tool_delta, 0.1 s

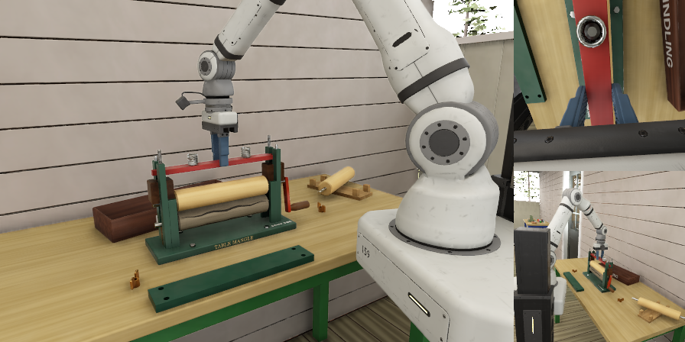R -95 184 861, -1 100 0, -50 0 87, 30. Base. Camera 390, -1 24 97, 100 2 0

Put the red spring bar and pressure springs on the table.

R500499464500500500490 B500500500
